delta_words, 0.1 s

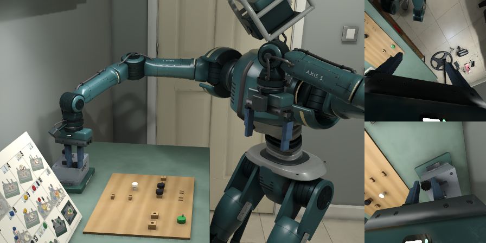R -338 574 1341, 0 100 1, -96 -1 27, 29. L 219 357 1026, 0 100 0, 60 0 -80, 110. Base. Camera 671, 1 30 95, 100 -3 0

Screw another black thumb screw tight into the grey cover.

R right 6 up 12 near 1 ccw 3 open 8 B500500500
